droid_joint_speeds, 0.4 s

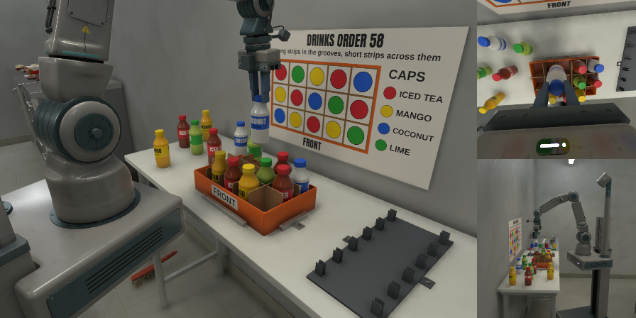R joints 7 12 -12 111 3 53 -2, 482 -140 270, 7 -2 -100, -33 -95 0, 28. Torso joints 533. Base. Camera -226 -519 434, 77 50 -39, 53 -85 -2

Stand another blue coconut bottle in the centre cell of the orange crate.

[0.09, -0.18, -0.07, 0.49, -0.02, -0.31, -0.17, 0.78, 0.000, 0.000, 0.000, 0.000]
